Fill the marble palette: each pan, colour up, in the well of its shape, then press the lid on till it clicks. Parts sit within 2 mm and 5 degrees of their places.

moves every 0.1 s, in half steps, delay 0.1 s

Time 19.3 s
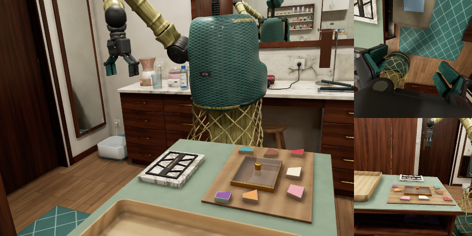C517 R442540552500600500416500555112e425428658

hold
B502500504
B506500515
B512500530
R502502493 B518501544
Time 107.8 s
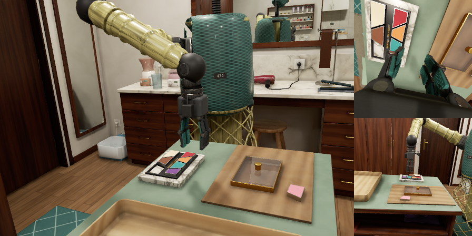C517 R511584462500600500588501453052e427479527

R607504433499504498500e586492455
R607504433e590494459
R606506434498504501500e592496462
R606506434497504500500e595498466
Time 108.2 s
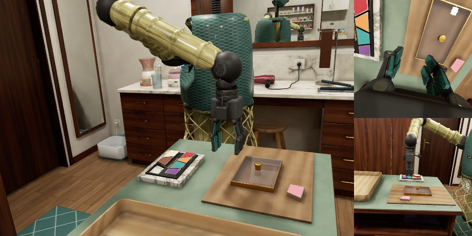C517 R538584447500600501587501451056e454483510

R604510436499504498500e591502471
R598514438e591508474
R588520443497502500500e584510479
R572526453497502500500e575514483
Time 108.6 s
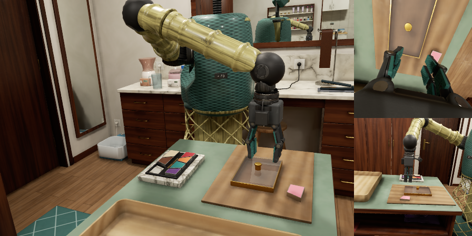C517 R558585436500600501586501449056e471488504

R555528463
R531530479498502497500
R510526493
R493518500
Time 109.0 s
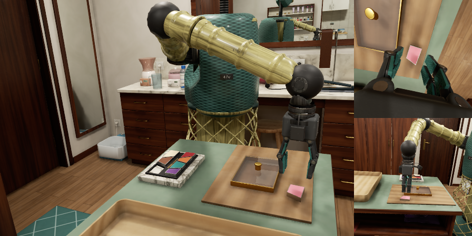C517 R575593426498600502585502448056e482494500

R496520498
R504524495
R505522494
hold
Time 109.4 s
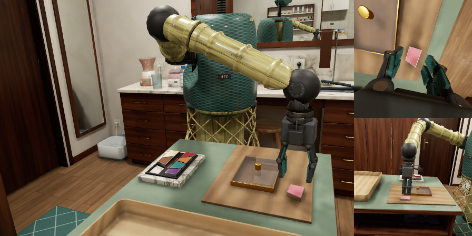C517 R574596427500600500585500447056e484497500

hold
hold
hold
hold
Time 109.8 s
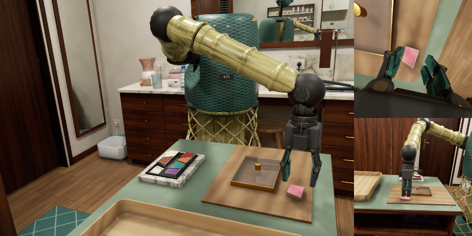C517 R576598426500600500585500447056e484497500

hold
R499508498
hold
hold
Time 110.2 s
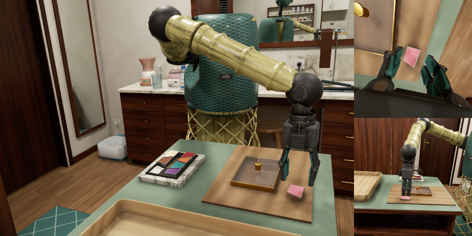C517 R575598426500600500585500447056e483497500

R496502501
hold
hold
R497516502
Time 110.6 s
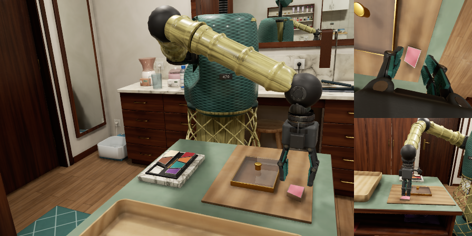C517 R575598426500600500585500447056e483497500

R495528504500502500500
R497538502e548526491
R499536498e548528491
R497530500e548526491
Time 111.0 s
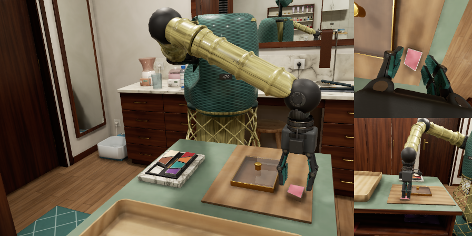C517 R575602426500600500584500446056e484499499

R497520500e545520493
R497512500
R497506500
hold
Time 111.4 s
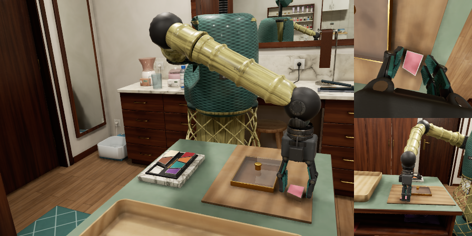C517 R575607426500600500584500446056e484502498

R497502500500500500466
hold
hold
hold
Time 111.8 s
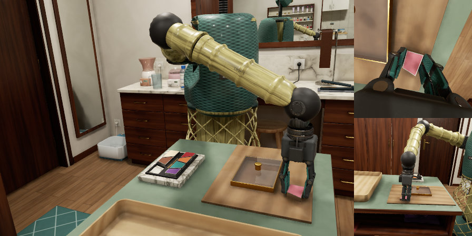C517 R575607426500600500584500446038e484502498

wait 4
R496500501
hold
hold
hold
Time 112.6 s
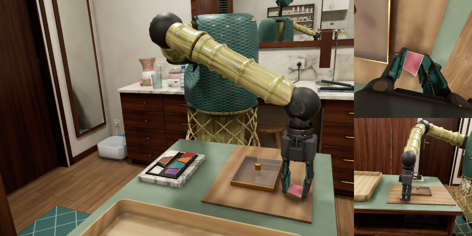C517 R574607426500600500584500446038e484502499

R497500500
R498498501
R496492501
R494484502500504500500
R488472504500510500500
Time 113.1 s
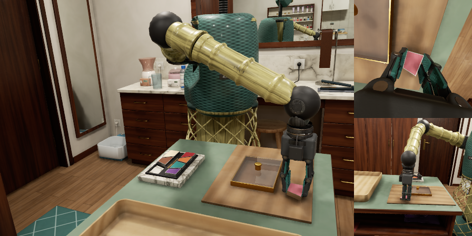C517 R574605427500600500584500446038e483500499

R480460507500516500500
R468450511500526500500e513466507
R455444517500538500500
R440446523500550500500
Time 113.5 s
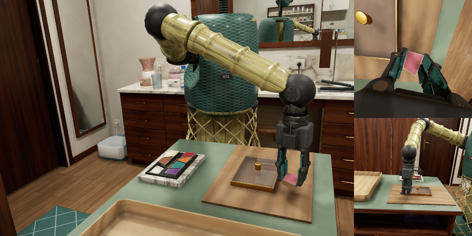C517 R571597428500600500577500436038e479494501

R427450530500560500500
R417464533502568499500e484442525
R413476534502572499500e482446526
R411486535503574500500e487450525
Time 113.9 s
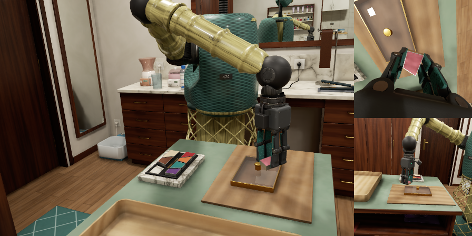C517 R557586434500600499543499410038e467480508

R411492535503576500500e494450525
R414498535501576502500e499450526
R414502535501578502500e502450526
R415502534500576500500
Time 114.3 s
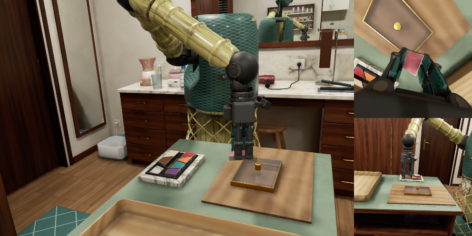C517 R538584442500600499488500401038e455469516

R417502533502576499500
R417502533503576500500
R417502533501576502500e518450527
R417502533501574502500
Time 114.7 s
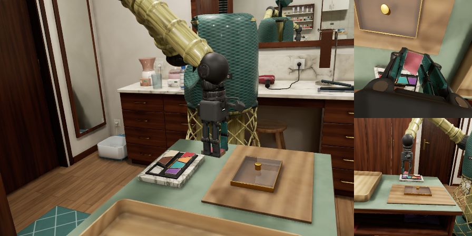C517 R518584451500600500431500428038e447458527

R414504533500576500500
R413506534500576500500
R413510534503574500500e521454527
R414518533503572500500e521460524
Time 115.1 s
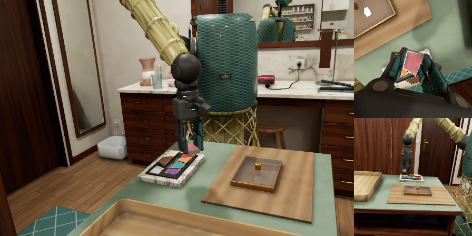C517 R502584458501600499405500470038e444451534

R419526529501568502500e524460522
R429532526501560502500
R445538520501550502500
R462544509502538503500
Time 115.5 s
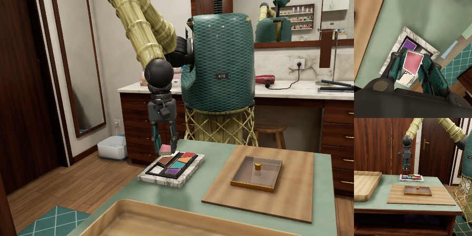C517 R483587466501600499402501520038e443447538

R478544501502528503500
R488538501501518502500
R485528504500512500500
R484522505
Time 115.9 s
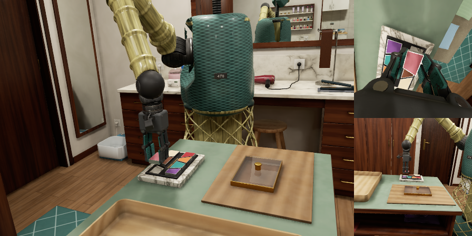C517 R477596468500600500410500543038e446449535

R485516504
R491508504
R496504501500500500500
R499506498
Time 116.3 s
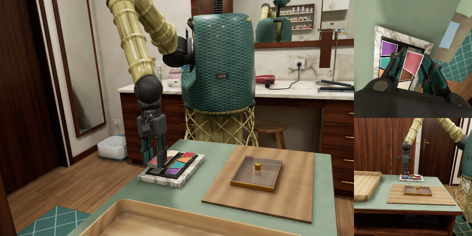C517 R475599469500600500410500544038e445449535

R504510495e508480514
hold
R506508491
R499504496
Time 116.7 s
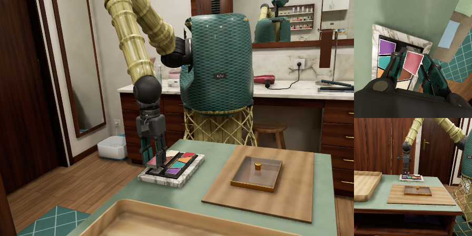C517 R475600469500600500410500544038e446451533

hold
hold
hold
hold
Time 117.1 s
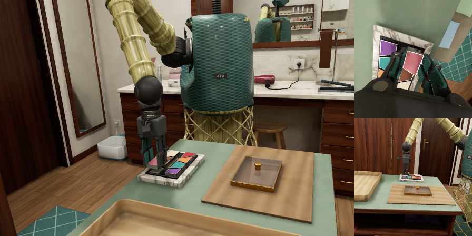C517 R475600469500600500410500544038e446450533

R504506492
hold
hold
hold
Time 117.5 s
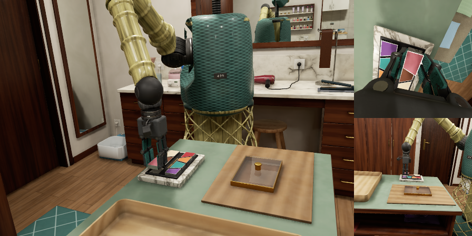C517 R475600469500600500410500544038e446451533

hold
R499506496
R498510494
R499512496
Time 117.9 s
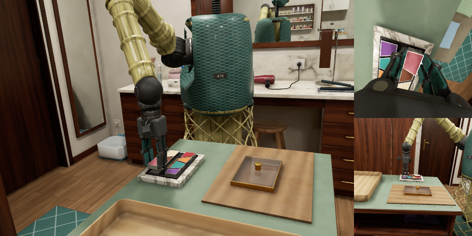C517 R475600469500600500410500544038e446451533

R499514496
R499514498
R499514498
R500514497
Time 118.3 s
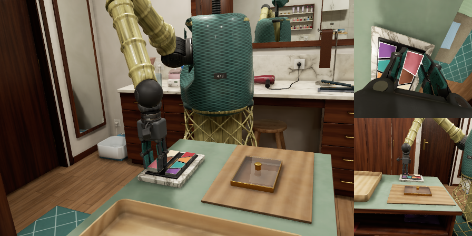C517 R475602469500600500410500544038e447452531

R500512497
R500510497
R499508498
hold
